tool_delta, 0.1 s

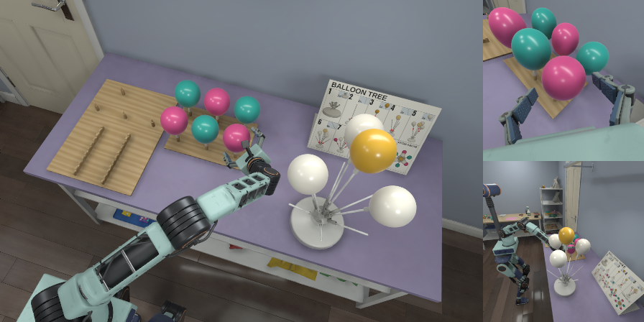R 46 1060 670, -27 53 80, 73 -44 53, 124. Base. Camera 1225, 4 87 49, 100 -5 0

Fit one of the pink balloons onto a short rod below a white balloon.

R500500529500500500500 B500500500
